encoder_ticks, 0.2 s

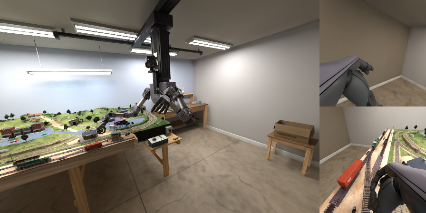R joints 29 20 73 39 -65 21, 648 -351 82, 8 54 -84, 95 -29 -10, 0, tips 15 40 108, 21 52 109, 5 44 68, -12 41 61, -27 39 55. L joints 23 40 125 11 -82 81, 568 432 428, 73 -22 -65, -51 -81 -30, 96, tips 15 12 123, 26 -105 124, 5 -106 125, -16 -106 122, -40 -102 103. Torso joints 784. Base. Camera 988 891 566, -70 -68 -19, -69 72 -6
2382,2272,2875,2487,1311,2288,0,15,40,108,21,52,109,5,44,68,-12,41,61,-27,39,55,2314,2502,3474,2173,1117,2968,96,15,12,123,26,-105,124,5,-106,125,-16,-106,122,-40,-102,103,784,0,0,2048

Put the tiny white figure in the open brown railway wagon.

2358,2300,2966,2464,1271,2395,0,16,42,107,21,50,108,5,44,69,-11,40,61,-27,39,55,2314,2501,3474,2171,1116,2967,96,15,12,123,26,-105,124,5,-106,125,-16,-106,122,-40,-102,103,784,0,0,2048
